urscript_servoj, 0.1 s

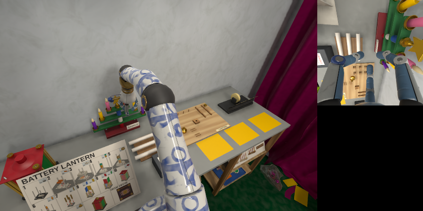R joints 11 49 13 60 -6 64 26, 686 -28 260, 13 7 -99, 89 -45 9, 35, tips 0 -25 147, 22 13 147, -23 13 146. Torso joints 580. Base. Camera 16 113 857, 68 -34 -65, -45 -89 0
servoj([0.1937, 0.8601, 0.2322, 1.0486, -0.1068, 1.1191, 0.4490])
rq_move(192)
set_thumb([0.000, -0.025, 0.147])
set_index([0.022, 0.013, 0.147])
set_middle([-0.023, 0.013, 0.146])
set_torso([0.580])
set_base([0.000, 0.000, 0.0000])

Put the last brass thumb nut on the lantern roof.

set_thumb([0.000, -0.025, 0.146])
set_index([0.021, 0.013, 0.146])
set_base([0.000, -0.057, -0.0013])
